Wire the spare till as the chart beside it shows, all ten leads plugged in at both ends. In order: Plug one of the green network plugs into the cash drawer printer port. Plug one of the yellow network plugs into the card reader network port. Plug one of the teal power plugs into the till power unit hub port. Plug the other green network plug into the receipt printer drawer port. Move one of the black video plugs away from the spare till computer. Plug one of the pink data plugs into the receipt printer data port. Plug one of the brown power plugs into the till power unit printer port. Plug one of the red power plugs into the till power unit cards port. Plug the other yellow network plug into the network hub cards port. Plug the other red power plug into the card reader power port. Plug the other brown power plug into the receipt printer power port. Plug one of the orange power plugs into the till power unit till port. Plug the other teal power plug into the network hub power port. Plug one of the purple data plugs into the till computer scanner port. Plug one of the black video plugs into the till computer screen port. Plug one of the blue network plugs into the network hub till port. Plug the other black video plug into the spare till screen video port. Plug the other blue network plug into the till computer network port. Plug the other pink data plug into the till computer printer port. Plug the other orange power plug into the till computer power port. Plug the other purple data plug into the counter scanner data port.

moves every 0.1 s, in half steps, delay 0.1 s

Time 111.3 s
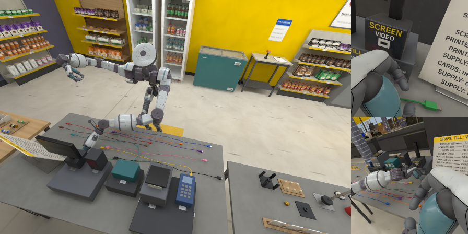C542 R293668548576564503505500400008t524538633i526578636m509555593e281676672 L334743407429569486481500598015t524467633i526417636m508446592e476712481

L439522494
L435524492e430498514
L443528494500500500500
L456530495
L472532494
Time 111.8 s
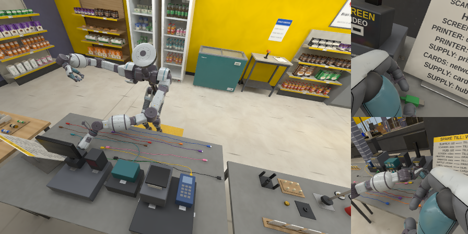C542 R293668549576565503505500400008t524538633i526578636m509555593e281677672 L320749406430570486481500598014t524467633i526417635m508446592e461713484

L484526497
L495514497
Lm500499501
L500502500
hold
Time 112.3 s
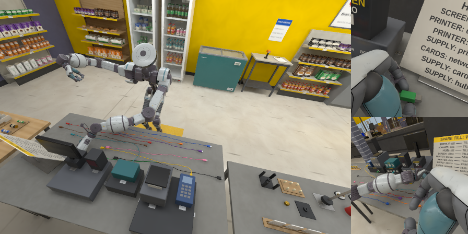C542 R293668548576565503505500400008t524538633i526578636m509555593e281677672 L317753405430570486481500598015t524467633i526417636m508446593e456714487

hold
Lt500498500i500502500
Lt500495500i500505500
Li500505500
Li500499499
Lt500503500i500501499
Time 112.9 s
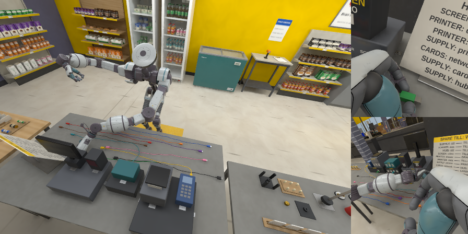C542 R293668548576564503505500400008t524538633i526578636m509555593e281677672 L317753405430570486481500598010t524463633i526420636m508446593e456714487

Lt501494497i502510496m500500498
Lt502485493i504519492m500500496
Lt503478489i505522488
L500496500t502479490i503520490m500500496
L500478500t502482492i504517492m500500496
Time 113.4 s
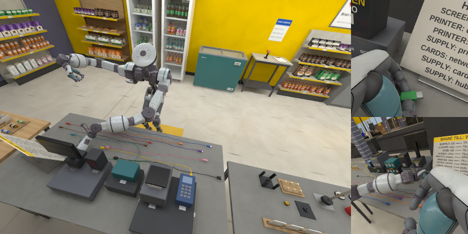C542 R293668548576564503505500400008t524538633i526578636m509555593e281677672 L317753405430570486481500598002t525459631i527427633m508446589e456715487

L500458500t502481491i504518490m500500496e507476490
L509442500t501485493i503515492m500500496e516468485
L526436501500496500500t500489495i502512494m500500496e530472483
L558444503501490498500t500493497i502508497m500500496e558482480
L584452504501484498500m500500496e575490480
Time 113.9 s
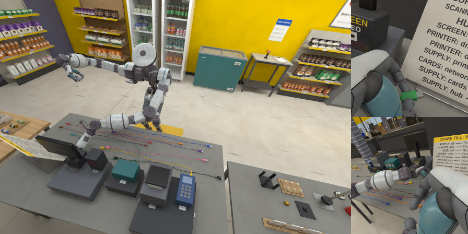C542 R293668548576564503504500400008t524538633i526578636m509555593e281676672 L319743405430569485480500598001t525458632i527427634m509446583e459710484

L604462504503482497500t501490495i502510495m500499497e588494481
L610466504503480497500t501488494i502513493e589496484
L612470505503480497500t501485493i502515492e587494487
L610468504502480496500t502483491i503517490e586492491
L611466503503480497500t502481490i504518489e582488494
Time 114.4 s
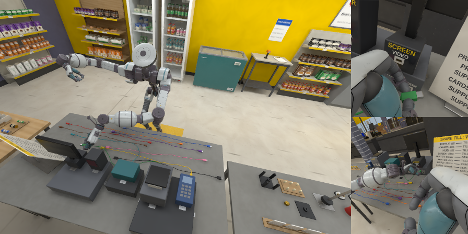C542 R293668548576564503504500400008t524538633i526578636m509555593e281677672 L344733406434571475464499593002t525459632i527427634m509445578e480708480

L613470503504480495500t502480489i503520488e579490497
L615472500504478495500t502477488i502522487e575490499
L614476497502478496500e574488501
L614480491502478496500e573488503
L614486486504478495500e570490506
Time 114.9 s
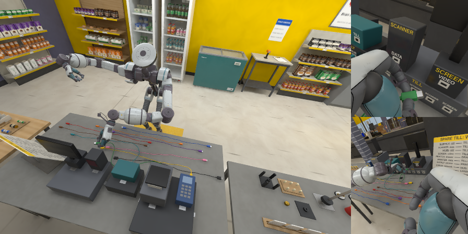C542 R293668548576564503504500400008t524538633i526578636m509555593e281677672 L373725406441572465448499585002t525458632i528427635m509445578e500706479

L614490482504478495500e567492509
L613494479503478497500e566492510
L613496475503478497500e565490512
L614498473503478497500e558494513
L614498473503478495500e557494515
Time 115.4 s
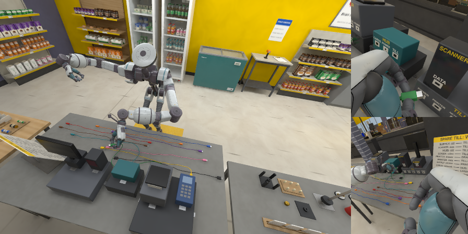C542 R293668548576564503504500400008t524538633i526578636m509555593e281677672 L402722401449574456433498574002t525458632i527427635m509445578e518704481

L613500475503478495500e559492516
L611500474502476496500e554490516
L611498474503476497500e552492517
L611498474503478497500t503481491i504519490m500499499e549492518
L611498474502478496500t502485493i502516492e549492518
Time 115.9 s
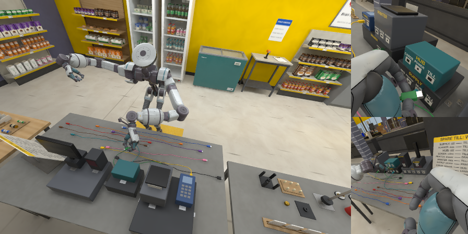C542 R293668548576564503504500400008t524538633i526578636m509555593e281676672 L431722394461576449419498559002t525458632i527427635m509445578e532702485

L611498474502476496500t502489495i502512494m500499499e546492519
L611498474502476496500t502490496i502510495e543490517
L612498472502478496500e544490520
L614500473502478496500m500501501e540490518
L611498474503478497500e535488516
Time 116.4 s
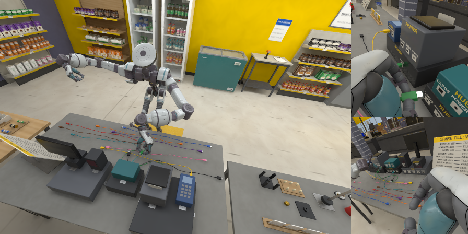C542 R293668548576564503504500400008t524538633i526578636m509555593e281676672 L460721387473578443409499542003t525459633i527427635m509443577e545700490

L611498474503476497500e531488514
L612496472502476496500e530490516
L612498472502478496500e528492515
L611498474502478496500e526490514
L609500473502478496500e521492512
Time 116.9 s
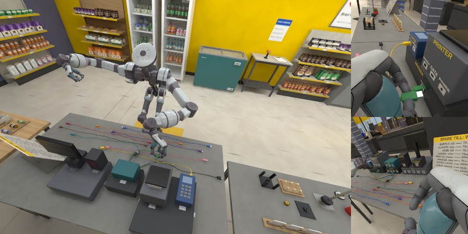C542 R293668548576564503504500400008t524538633i526578636m509555593e281676672 L489721380486580441403500524002t525459633i527427635m509444578e553697494

L600500469502480496500t501488495i502512494e511490505
L582506465502482496500t501490496i502510495e502494501
L543514458t501487494i502513493
L510518454t502485493i503515492
L491514456t502482491i503517490
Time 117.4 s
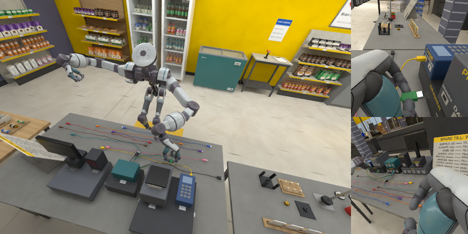C542 R293668548576565503504500400008t524538633i526578636m509555593e281676672 L512723370497581441400502509002t525459633i527427635m509444578e553696494

L491506467498498499500t502480490i504519489
L493500481t503478488i501521486
Lt504477487i496521486
Li502522486
L497500501t504481490i503519489
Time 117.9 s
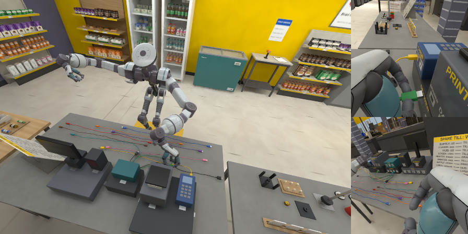C542 R293668548576564504505500400008t524538633i526578636m509555593e281676672 L510724364497581441400502508002t524458632i528428635m509444578e549697492

Lt504485493i502515492m500499498
Lt503489495i501511494
Lt503490496i501510495m500500499
Lm500500501
hold
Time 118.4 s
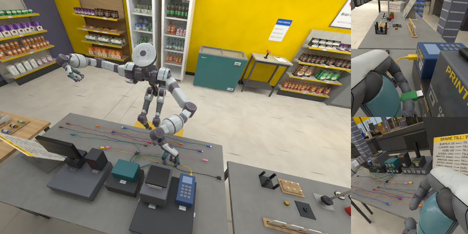C542 R293668548576564503505500400008t524538633i526578636m509555593e281676672 L510724365497581441400502508003t525459633i527427635m509443577e549697492

hold
hold
L498504499505502503500
L497508497511502505500
L498512495515502507500
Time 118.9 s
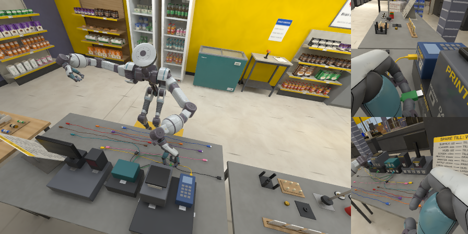C542 R293668548576564503505500400008t524538633i526578636m509555593e281676672 L510724365497581442400502508003t526459633i527427635m509443578e549697492

L497512492515502507500
L497508488511502505500
L496502485
L496500485
L498500486e490492493
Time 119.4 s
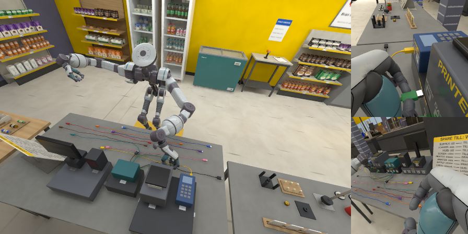C542 R293668548576565503505500400008t524538633i526578636m509555593e281676672 L509727362492586450401496510003t526459633i527427635m509443578e545696489

L498500486
L499500488
Lt502488495i502511494m500501501
L498500495t503486494i503514493
Lt503484493i503516491
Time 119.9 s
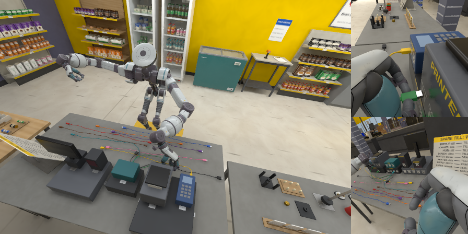C542 R293668549576564503505500400008t524538633i526578636m509555593e281677672 L509727360492586450401496510002t525459633i527427635m509444578e543695488

Lt504482491i504518489
Lt504479490i504520488
L498502499t504477488i505522486
L501502507
L501502516
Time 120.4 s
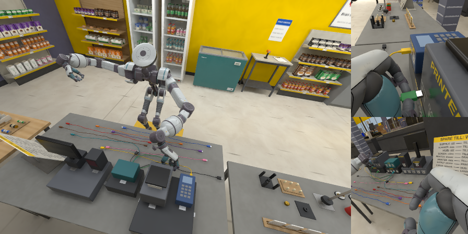C542 R293668549576564503504500400008t524538633i526578636m509555593e281677672 L508727360492586450401496510002t525458633i527427635m509444579e544695489

L505500522t504481491i504519489m500500499
L505498518t503485493i503516491m500499498
Lt502489496i502512494
L499500502t502490496i502510495
Lm500500501
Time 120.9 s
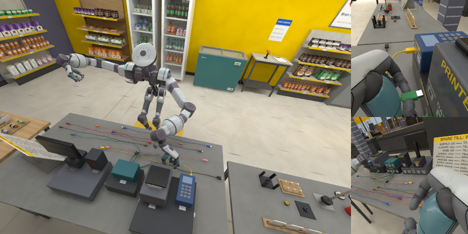C542 R293668549576564503504500400008t524538633i526578636m509555593e281677672 L509727364492586450401496510002t526459633i527427635m509443577e547696490

hold
hold
L500500500499506497500
L499498497498510495500
L500498491498510495500
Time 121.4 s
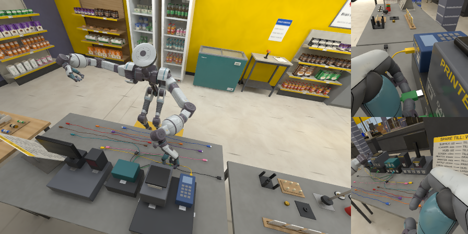C542 R293668548576564503504500400008t524538633i526578636m509555593e281677672 L509727364492586450401498512003t526459633i527427635m509444578e547696490

L498498486497506497500
L498500486499504497500
L498500486
L498498486
L496500489
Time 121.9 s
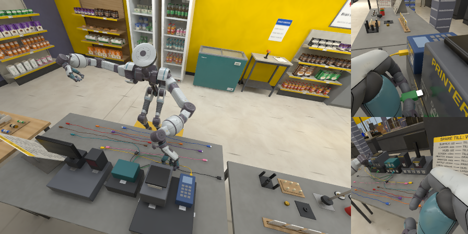C542 R293668548576564503505500400008t524538633i526578636m509555593e281677672 L509726360492586450401500517003t526459633i527427635m509444578e546696490

L496500494
Lt501489496i502512494m500501501
Lt502486494i503514492
Lt502484493i503516491
L499500497t503482491i504518489
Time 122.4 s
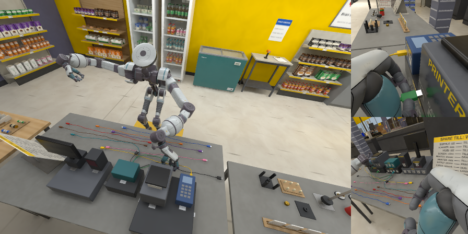C542 R293668548576565503505500400008t524538633i526578636m509555593e281677672 L508726360492586449401500516002t525458633i527427635m509444579e545696489

Lt503479490i504520488
L501496498t504477488i505522486
L500492500
hold
hold
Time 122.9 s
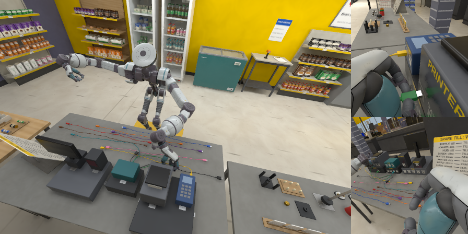C542 R293668548576564503504500400008t524538633i526578636m509555593e281677672 L508726360492586449401500517001t525458633i527427635m509444579e545695489

L499496497
L498496495e497490497
L497496492
L496496489
L496498489
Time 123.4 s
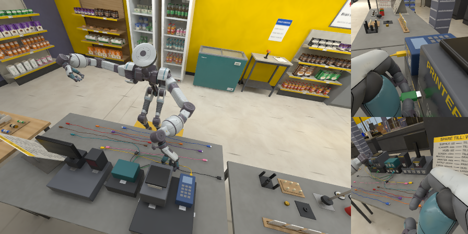C542 R293668548576565503505500400008t524538633i526578636m509555593e281677672 L508726359492586450401500516001t524458633i527427635m509444579e545694489

L496498489
L495498487498500499500
L494500484
L492500483
L493502481t505478488
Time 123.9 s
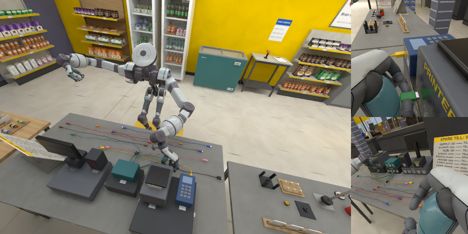C542 R293668549576565503505500400008t524538633i526578636m509555593e281677672 L508725358492586449401500516001t523458632i527427635m509444579e543694488

L492502479
L492502479
L492504479
hold
L495502487
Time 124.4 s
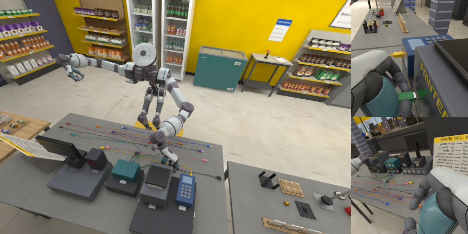C542 R293668549576565503505500400008t524538633i526578636m509555593e281677672 L508725357492585449401500516001t520457631i527427635m509444579e542695488

L497502492
L498500495
L498500499
hold
hold
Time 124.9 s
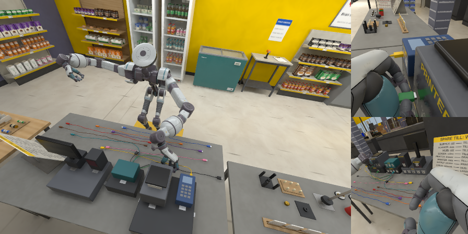C542 R293668549576564503504500400008t524538633i526578636m509555593e281677672 L508725357492585449401500516001t521457632i527427635m509444579e543695488

L497500497
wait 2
L498500499t504486494i503514492
L498498499500500500500t501498499i501503499
Lt500501500i500499500
L497500501
L499500506497500501500t500501500
L500498513493500501500i500500499
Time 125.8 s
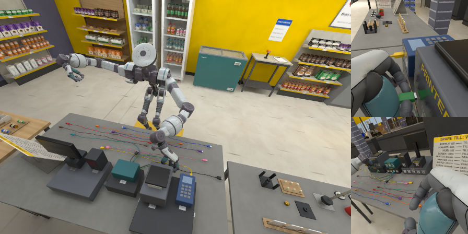C542 R293668548576564503504500400008t524538633i526578636m509555593e281677672 L508725357492585449401500516004t521459632i527425636m509444579e543695488

L502498521486502502500t500504500i499497499
L503498523480502504500i499496499
L503500523480502504500e546510530
L502500521483502503500t501500500i500498500m500501503
L501500518488502503500t502499500m500500507
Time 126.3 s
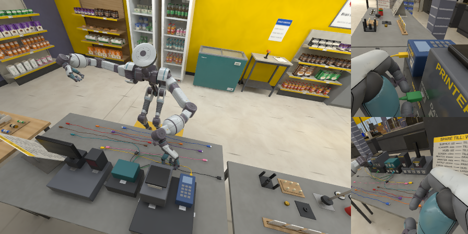C542 R293668548576564503504500400008t524538633i526578636m509555593e281677672 L508724361490578439401500517009t521463632i526421635m509444579e551697493

L501504516493502501500t502500501m500500507
L504504511497500501500t502500501m500500508
Lm500500507
Lm500501506
hold
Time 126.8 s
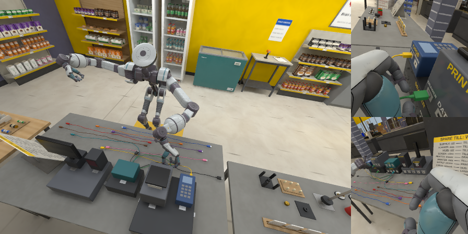C542 R293668548576564503504500400008t524538633i526578636m509555593e281677672 L509725364488574434402500518009t523463633i526421635m509445589e556699496

hold
Lt500497500i500503500
L501502498t501498499i500502499
Lt501491496i501509496m500500497
Lt500499500i500502500m500499500
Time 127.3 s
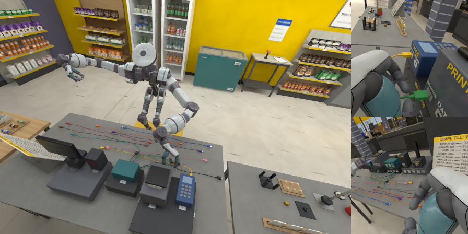C542 R293668548576564503505500400008t524538633i526578636m509555593e281676672 L509725364488574434402500518003t524459632i527424634m509446592e556699496

Lt500499500i500502500
Lt501491497i501508497m500500498
Lt500500501i500500501m500500501
Lt500499502i500501502
Lt499500503i499496503
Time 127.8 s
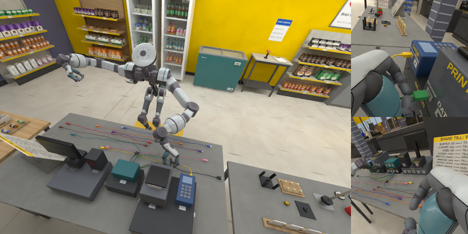C542 R293668548576564503505500400008t524538633i526578636m509555593e281676672 L509725364488574434402500518000t525454631i527429633m509446591e556699496

hold
Lt500496500
Lt500496500
Lt500496500
Lt501496498i501505498m500500499
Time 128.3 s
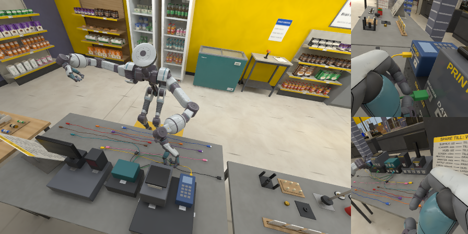C542 R293668548576564503505500400008t524538633i526578636m509555593e281676672 L509725364488574434402500518000t524450633i527426635m509446593e556699496

Lt502489493i503513493m500500496
Lt503484490i504518490
Lt502485491i503516491m500500496
Li503516491m500500496
Lt503484490i504517490m500500496
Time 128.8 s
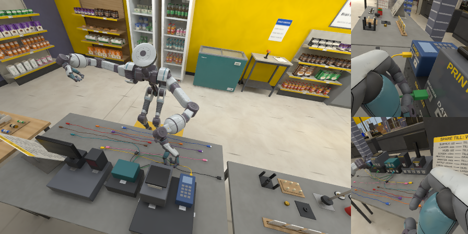C542 R293668548576564503505500400008t524538633i526578636m509555593e281676672 L509725364488574434402500518000t525449632i527429635m509445588e556699496

Lt503483490i503518490m500500496
L496498494t503482489i501519489m500500496
L497498492t504481488m500500496
L496498489i504519489
L497502488t504480487i504520488m500499498
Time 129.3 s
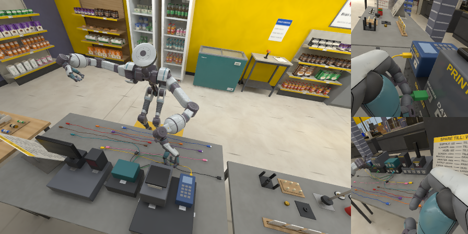C542 R293668549576565503505500400008t524538633i526578636m509555593e281676672 L509724364488574434402500518000t523449633i527429635m509445581e555699496

L496502485
L496502485
L495502482t505479486i504521487m500500499
L496502485
L497500483t506478486i505522486m500500499
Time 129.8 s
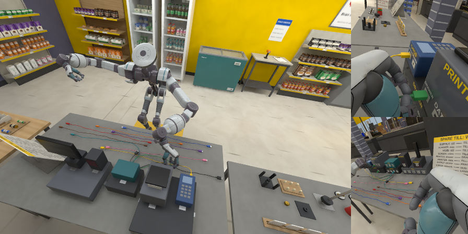C542 R293668549576565503505500400008t524538633i526578636m509555593e281676672 L508724363488574434402500518000t522449633i527429635m509444580e554699495

L498502481
L497502483
hold
L499502488
L499502493
L500504496
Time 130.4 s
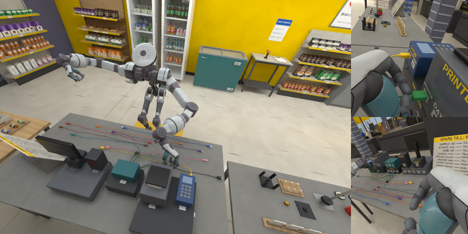C542 R293668549576565503504500400008t524538633i526578636m509555593e281677672 L508724362488574434402500517000t521449632i527429635m509444579e554699495

L499502497
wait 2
L497502497i505522486
L495502497t505487491i503515490m500501503
Lt503503499i500501497m500502508
Lt502515501i499491500m500500510
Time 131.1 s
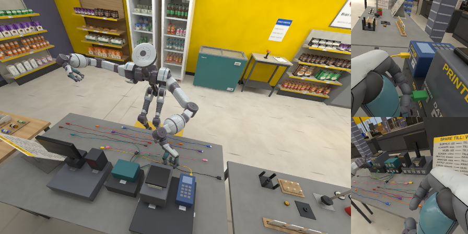C542 R293668548576565503505500400008t524538633i526578636m509555593e281677672 L508725363488574434402500517000t523449633i531429635m509445581e554699495

Lt501517501i496489500m500500508
L498498499i496489501m500500506
L502488501t500505500i497492501m500500504
L504474506i498497501e508484502
L506460525i500501500e522480510
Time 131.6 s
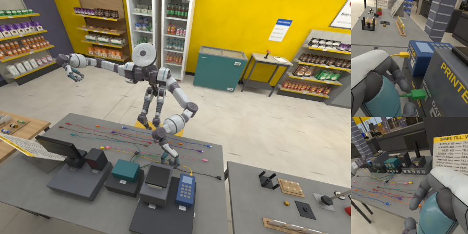C542 R293668548576564503504500400008t524538633i526578636m509555593e281677672 L507723362488574434402500518014t524465633i526416635m509446593e554698495

L510452546e536480521
L514454575500502500500i500502500e556484537
L516458589500504500500e568484549
L507472585503516497500
L494482566505530494500
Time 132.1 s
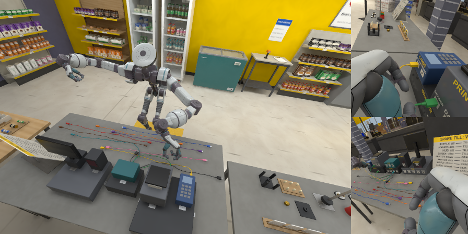C542 R293668548576564503505500400008t524538633i526578636m509555593e281676672 L511712378487574434402500520013t524465633i526418635m509445593e568694504

L483496543506540492500
L476500524506542492500
L474504512508542493500
L472506507506540492500e523486522
L473508505506540492500
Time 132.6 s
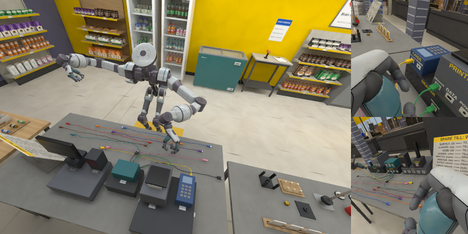C542 R293668548576564503504500400008t524538633i526578636m509555593e281676672 L505711387474578443412506548013t524465633i526418635m509445593e576692511

L472506505505542494500
L472508503505542494500
L472508503505542494500
L471508502505540494500
L471506502505540494500
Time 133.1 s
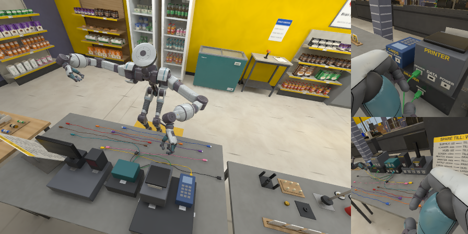C542 R293668548576564503504500400008t524538633i526578636m509555593e281676672 L498713388462583458435508575013t524465633i526418635m509445593e579690515

L471506502503542493500
L471506502503542493500e501488498
L472508503505540494500
L471506502505540494500
L471506502505540494500
